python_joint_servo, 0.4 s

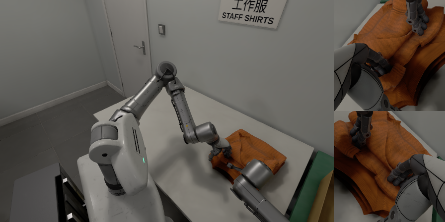R joints 64 58 -66 137 48 -80 74, 548 -115 65, -5 -1 -100, 95 32 -5, 79, tips 11 3 134, 24 99 135, 7 98 135, -11 99 131. L joints 105 50 -111 134 47 -60 109, 542 39 62, -5 2 -100, -97 23 5, 80, tips 11 -3 134, 25 -99 136, 6 -99 135, -11 -100 131. Torso joints 589. Base. Camera 52 -257 792, 40 67 -63, 85 -53 -2
right.servo_j([1.122, 1.017, -1.151, 2.388, 0.844, -1.405, 1.290])
right.gripper.move(0.079)
right.move_thumb(0.011, 0.003, 0.134)
right.move_index(0.024, 0.099, 0.135)
right.move_middle(0.007, 0.098, 0.135)
right.move_ring(-0.011, 0.099, 0.131)
left.servo_j([1.831, 0.866, -1.939, 2.339, 0.817, -1.056, 1.908])
left.gripper.move(0.080)
left.move_thumb(0.011, -0.003, 0.134)
left.move_index(0.025, -0.099, 0.136)
left.move_middle(0.006, -0.099, 0.135)
left.move_ring(-0.011, -0.100, 0.131)
torso.move(0.589)
base.move(0.000, 0.000, 0.000)

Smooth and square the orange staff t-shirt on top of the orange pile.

right.servo_j([1.144, 1.028, -1.156, 2.399, 0.865, -1.403, 1.301])
right.gripper.move(0.078)
right.move_thumb(0.011, 0.004, 0.134)
right.move_index(0.025, 0.097, 0.135)
right.move_middle(0.006, 0.098, 0.135)
right.move_ring(-0.012, 0.099, 0.132)
left.servo_j([1.845, 0.871, -1.933, 2.347, 0.837, -1.057, 1.904])
left.gripper.move(0.079)
left.move_thumb(0.011, -0.004, 0.134)
left.move_index(0.025, -0.098, 0.135)
left.move_middle(0.006, -0.098, 0.136)
left.move_ring(-0.011, -0.099, 0.131)
